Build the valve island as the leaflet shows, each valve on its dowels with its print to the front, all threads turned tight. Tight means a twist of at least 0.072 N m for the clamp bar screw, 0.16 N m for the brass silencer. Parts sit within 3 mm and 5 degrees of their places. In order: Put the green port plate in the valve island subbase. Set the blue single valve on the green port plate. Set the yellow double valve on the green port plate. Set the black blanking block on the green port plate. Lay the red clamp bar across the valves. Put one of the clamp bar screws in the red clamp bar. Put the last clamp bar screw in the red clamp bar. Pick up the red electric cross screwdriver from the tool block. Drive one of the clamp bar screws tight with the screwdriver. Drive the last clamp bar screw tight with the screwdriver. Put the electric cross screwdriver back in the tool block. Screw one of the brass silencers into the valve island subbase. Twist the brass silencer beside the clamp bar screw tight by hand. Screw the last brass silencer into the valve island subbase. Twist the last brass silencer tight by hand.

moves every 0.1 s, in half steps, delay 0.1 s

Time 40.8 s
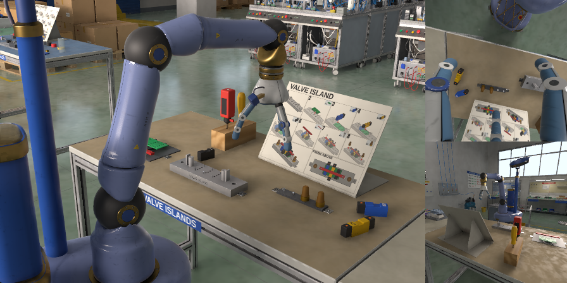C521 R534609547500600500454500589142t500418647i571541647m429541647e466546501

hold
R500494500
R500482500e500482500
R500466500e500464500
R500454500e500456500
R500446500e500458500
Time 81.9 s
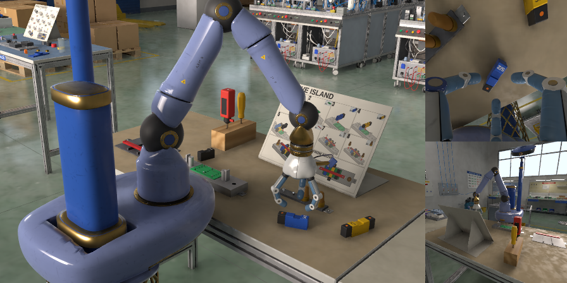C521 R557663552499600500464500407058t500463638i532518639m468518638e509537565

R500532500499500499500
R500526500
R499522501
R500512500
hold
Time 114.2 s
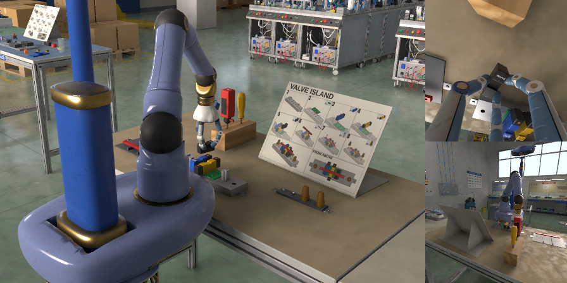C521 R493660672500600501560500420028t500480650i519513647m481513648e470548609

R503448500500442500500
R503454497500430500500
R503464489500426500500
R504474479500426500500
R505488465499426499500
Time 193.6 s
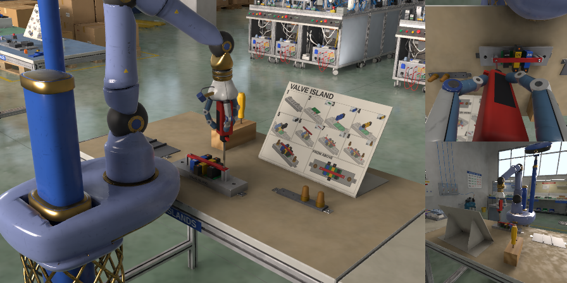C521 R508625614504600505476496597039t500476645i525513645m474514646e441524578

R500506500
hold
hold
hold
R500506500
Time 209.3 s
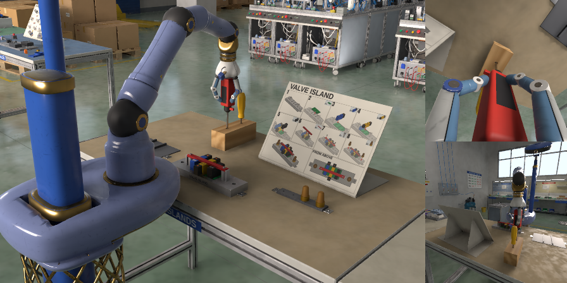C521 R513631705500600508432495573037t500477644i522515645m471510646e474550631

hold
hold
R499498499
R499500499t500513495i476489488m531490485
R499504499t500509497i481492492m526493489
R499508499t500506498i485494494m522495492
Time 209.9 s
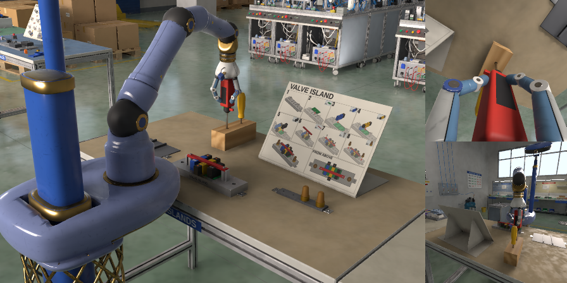C521 R513632705500600508432495573038t500477645i523515646m471510646e474550631

R499508499t500504498i488496495m519496493
R500508500t500502499i490497496m516497494
R500508500t500501500i491498497m514497495
R500508500t500501500i492499497m513498496
R500506500t500501500m512498497
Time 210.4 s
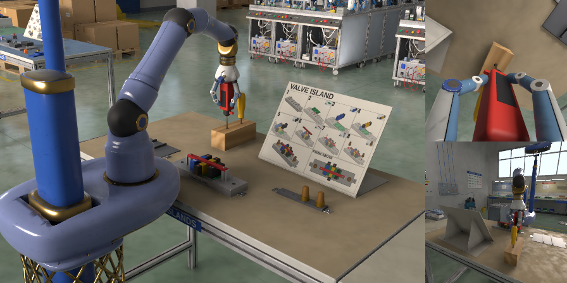C521 R513635705500600507432495573040t500475646i525515646m472510646e474551631

R499508499t500500499i492499498m511499497
R500508497m510499497
R501508499t500499500m509499497
R500508500i492499497
R500508500t500502500i494496498m508501499
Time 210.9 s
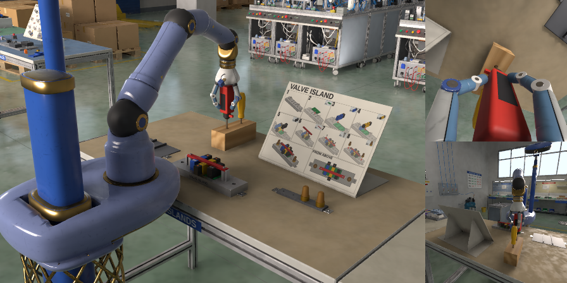C521 R513638705500600507432495573041t500474645i526516646m473510646e474552632

R499508499
R499508499
R500508500
R499510499t500501500i493498498m508499498
R499510499m507498498
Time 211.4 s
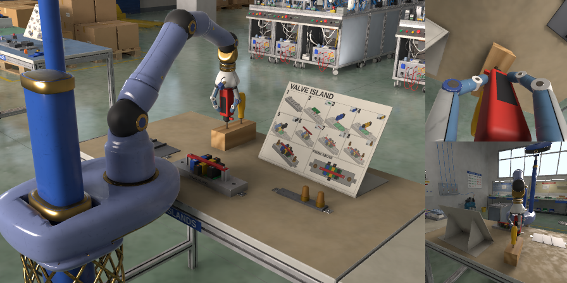C521 R513640705500600508432495573041t500475645i527514646m473512646e475552632

R499510499i493499498
R499510499
R499510499
R500498500
R500496500i494500498
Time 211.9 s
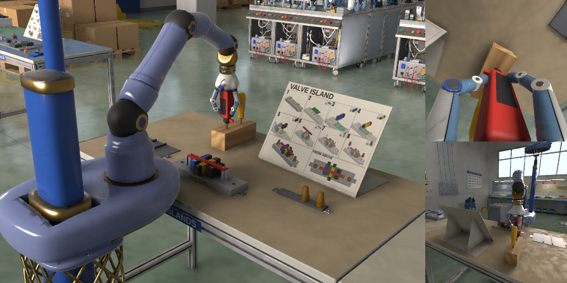C521 R513642705500600508432494573041t500475646i526514646m472511646e475553632

Rt500501499
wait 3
R499500499i495500499m506498498
Ri498500500m502499500
Rt500499500i501500500m500501500
Rt500498500i501501500m499501500
Rt500497500i502501500m499501500
Rt500497500i503502500m498502500
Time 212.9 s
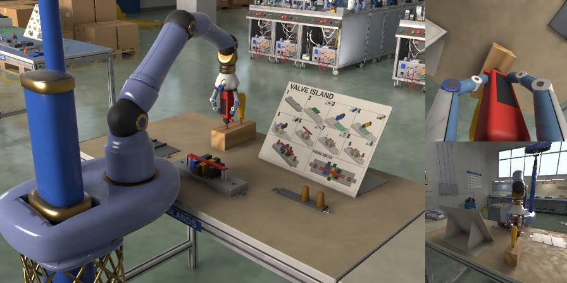C521 R513642705500600508432494573044t500474645i527516646m470512646e475553632

Rt500493501i505503500m496504500
Rt500491501i505503500m495506500
Ri503502500m498505500
Rm500503500
Rt500498500
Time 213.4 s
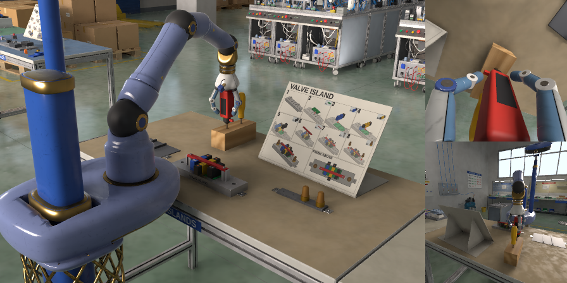C521 R513642705500600508432494573058t500465646i532519646m466517647e475553632

Rm501501500
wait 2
R500480500
R500460500
R499446499
R501434499
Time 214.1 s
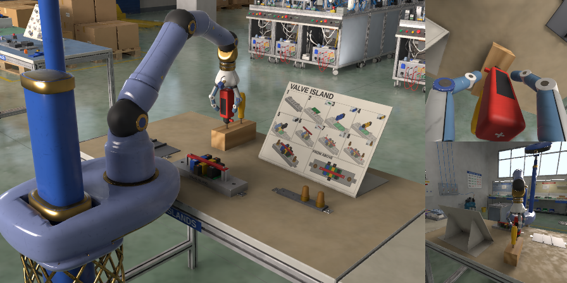C521 R513636705500600508432494573059t500463646i533519646m467519647e474551631

R501422496
R506416489499502501500
R521428459496510501500
R537448425492520500500
R547472403490524502500
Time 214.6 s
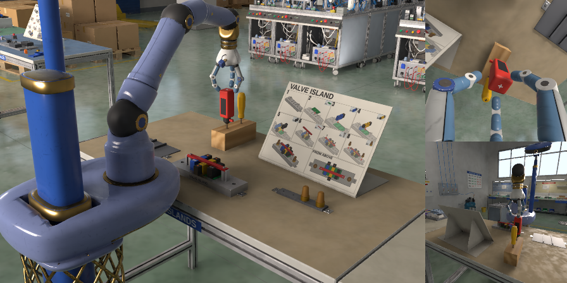C521 R516616699500600506436496577059t500463646i533519646m467519647e473545624

R550494395492526503500
R551518393493528501500
R551534393496528501500
R550540395499526501500
R548544393500526500500
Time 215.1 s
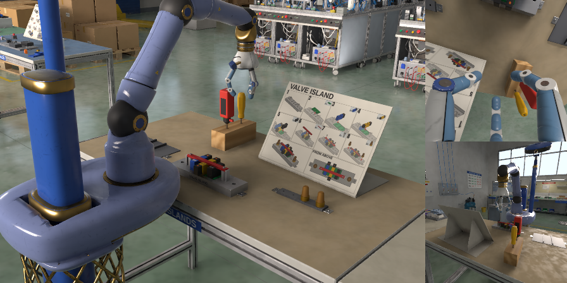C521 R530619670500600501458499591059t500463646i533519646m467519647e474538611

R549544393499528499500
R547544395497528500500
R549544396499526501500
R550544395500526500500
R549544393499526499500
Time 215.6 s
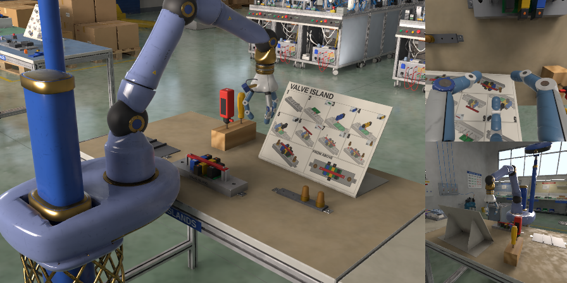C521 R543630644499600501480499598059t500463646i533519646m467519647e477537604

R549546393499528499500
R549546396499528499500
R550544395499526499500
R548544393500526500500e542524483
R547544395500526500500
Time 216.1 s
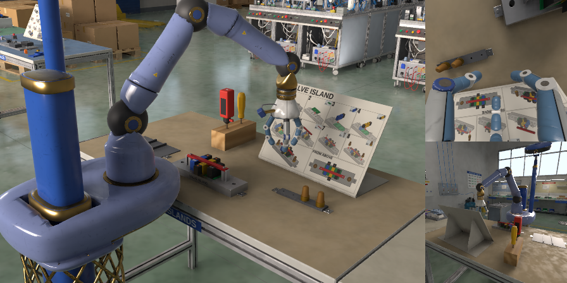C521 R557643614500600500505500600059t500463646i533519646m467519647e487541598

R544538406499524499500
R537534419499522499500
R526524442499516499500
R517516463499510499500
R510506482
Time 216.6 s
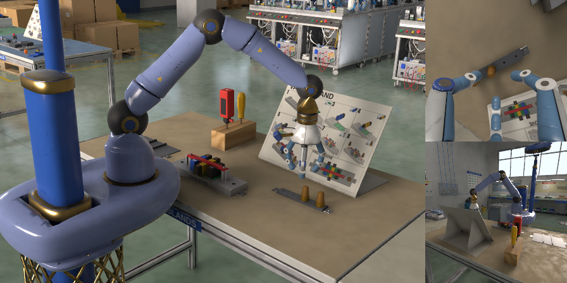C521 R568654590499600500527500596059t500463646i533519646m467519647e499549592

R503502494
R500500500
hold
hold
R501510501t500505500i496498500m505497500
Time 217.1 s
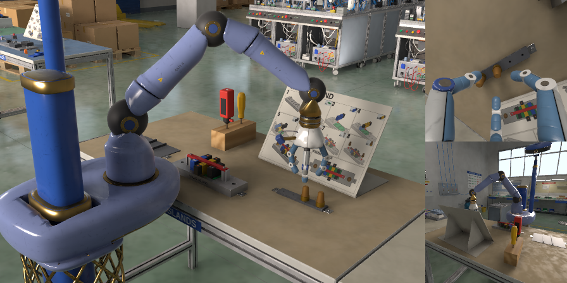C521 R569654588500600500528500596059t500463646i533519646m467519647e499549591

R503522503t500510500i491495500m510494500
R504526504t500511500i490494500m510494500
R503522503501502499500t500511500i490494500m510494500
R500512503t500501500i498499500m503498499
Rt500505499i494496498m507496497
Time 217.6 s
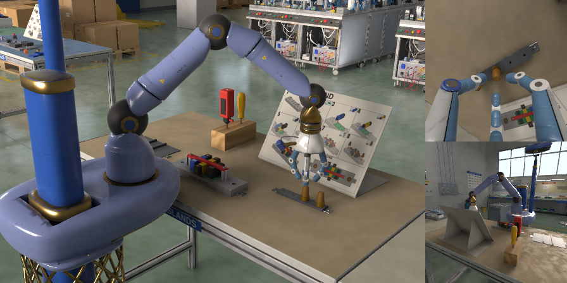C521 R570660589500600500529500596034t500476646i522513646m478513647e501551592

Rt500502500i497498500m502499500
R500500500i497498500m503498500
Rt500500501i501500501m499501502
R500502500t500501500i499499500m501499500
R500512500i499500501m500500501
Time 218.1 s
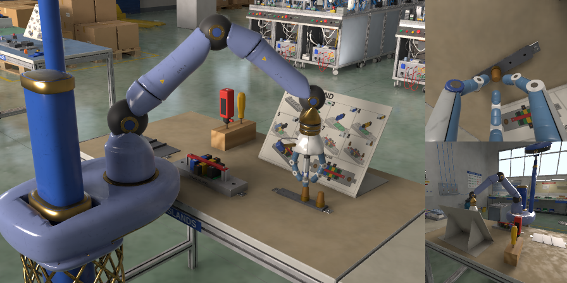C521 R569660589500600501529499596028t500478646i519511646m481511646e501551592

R500524500t500502499i497499499m503498499
R501528501t500501500i500500501m500500501
R500524500m500501500
R500514500
Rm499500500
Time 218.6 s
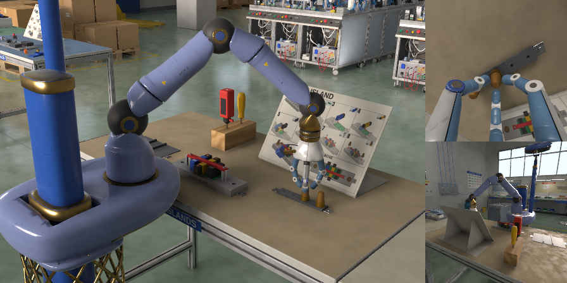C521 R570666589500600501529499596026t500479646i519511647m482511647e504554592

hold
hold
Rt500504500i494497499m504498500
hold
Rt500504501m505498500
Rt500504500i496498500m505497500
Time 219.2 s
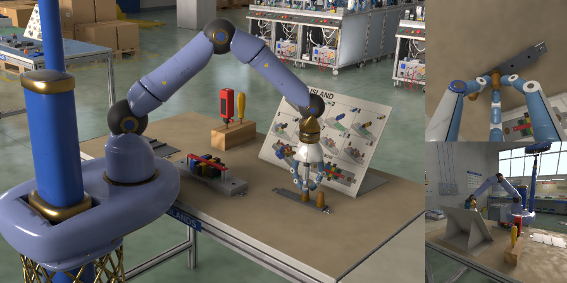C521 R570666589500600501529499596018t500483646i514508646m485509647e504554592

Rt500505500i501500500m505497500
Rt500499500i501500500m505497500
Rt500506497i493495496m507496496
Rt500510494i486492492m512493492
Rt500512494i484492492m512493492
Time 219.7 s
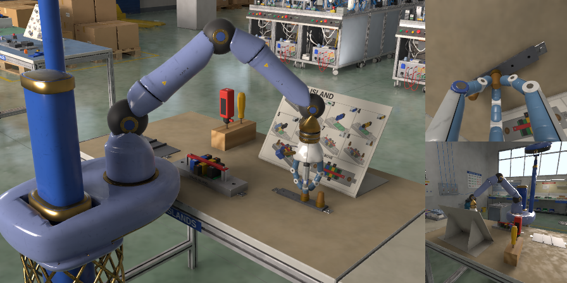C521 R570666589500600501529499596014t500484646i514508646m489507647e504554592

Ri486492493m511493493
hold
hold
R500488500
R499474499500498500500
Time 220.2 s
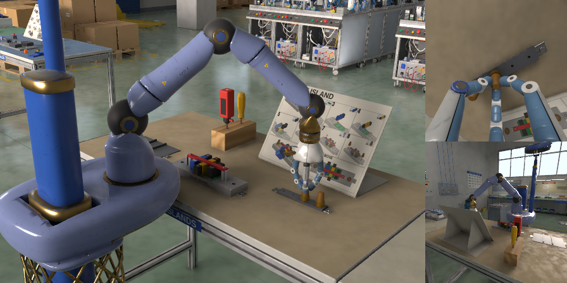C521 R570665589500600501529499596013t500485646i513508646m488507646e503554592

R496464501500496500500
R487462504500490500500
R462468513500470500500
R434474522499450501500
R418476529499438501500t500511495i486491492m512492492
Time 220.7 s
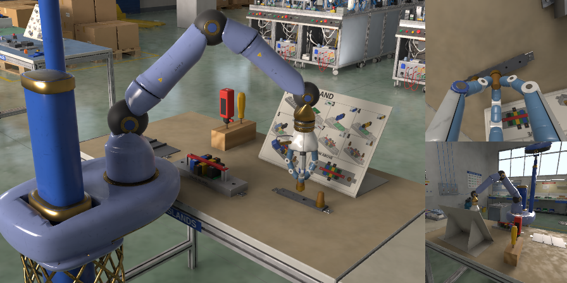C521 R561656592500600500507500600013t500485646i513508646m488507646e495545591

R414478531500434500500t500513494i484490490m514491491
R411478531499432501500t500514493i482489489m516490490
R410476532499430501500t500515492i482488488m517490489
R411476531500432503500
R413478529500432503500
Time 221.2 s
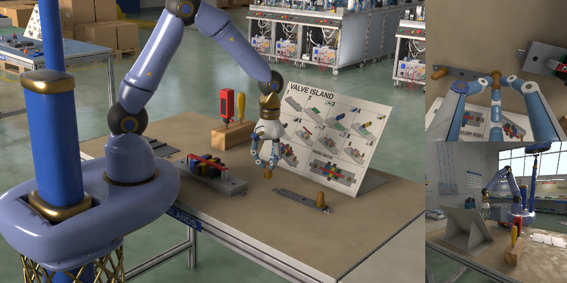C521 R537650600501600500445500583013t500485646i513507646m489507646e476533588

R413478529500432503500
R417480530499436501500
R435492523499450501500
R455508515500464503500
R477520509500482503500
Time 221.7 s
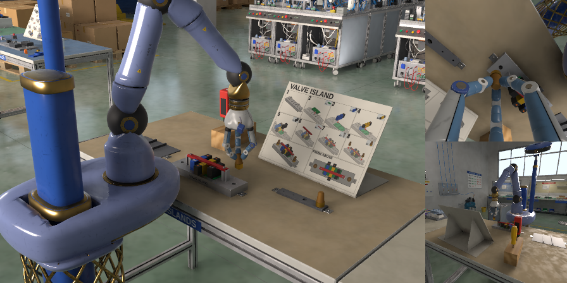C521 R517647607501600500410501544013t500485646i513507646m489507646e462527586

R494524503t500510496i487491493m511493494
R500518500501500501500
Rm511493493
hold
hold
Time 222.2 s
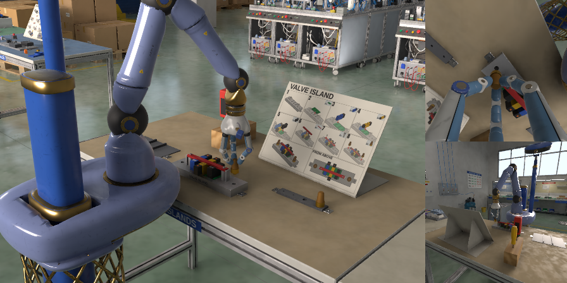C521 R516651607500600500409500542013t500484647i513507646m488507646e465528586

hold
R499510501
R497520500499500499500
R497524500
R499524501
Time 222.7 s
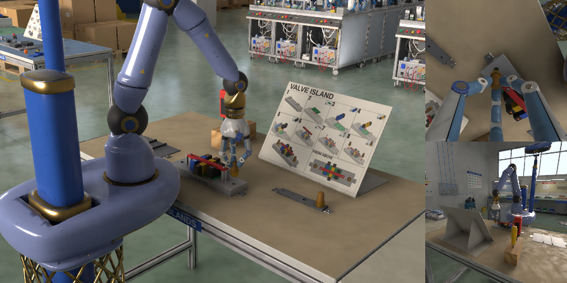C521 R516655607500600500409500543013t500484647i513507646m488507646e467529587

R500522500
R499516499
R500508500
hold
Rt501511495i487491492m511494494
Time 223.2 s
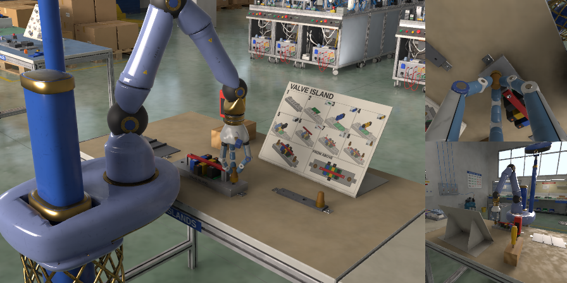C521 R516658607500600500409501542013t500484647i513507646m488507646e470530588

hold
hold
R500502500
hold
R500504500
R500504500
